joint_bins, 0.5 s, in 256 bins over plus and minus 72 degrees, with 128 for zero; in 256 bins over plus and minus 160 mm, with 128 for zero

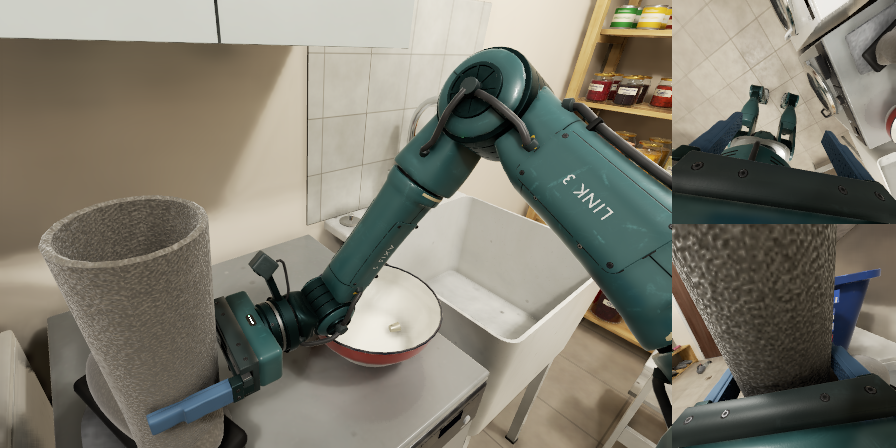R joints -43 129 -12 105 -96 -66 13, 504 -328 1035, 75 66 -1, 66 -75 5, 95. L joints 128 8 -81 96 -50 98 -86, 285 -43 1212, 0 0 -100, 0 -100 0, 110. Torso joints 394. Camera 298 -107 1350, 10 -88 -47, -99 -14 4

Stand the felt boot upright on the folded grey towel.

128 128 128 128 127 128 128 255 128 128 128 128 128 128 128 255 128
